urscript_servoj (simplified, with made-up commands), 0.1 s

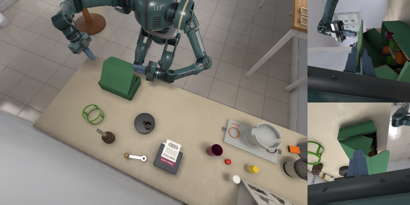R joints 102 36 -82 74 -68 93 133, 540 -150 982, 0 37 -93, -100 1 0, 0. L joints 35 45 -34 104 134 -45 5, 476 80 941, 18 -98 6, 28 -1 -96, 10. Torso joints 251. Base. Camera 914 384 1612, -38 -16 -91, -41 91 1
right: servoj([1.7818, 0.6244, -1.4277, 1.2890, -1.1879, 1.6187, 2.3212])
right: rq_move(255)
left: servoj([0.6160, 0.7856, -0.5909, 1.8232, 2.3433, -0.7918, 0.0875])
left: rq_move(232)
set_torso([0.251])
set_base([0.000, 0.000, 0.0000])

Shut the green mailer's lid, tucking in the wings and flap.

right: rq_move(254)
left: rq_move(239)
set_base([0.000, 0.000, 0.0001])
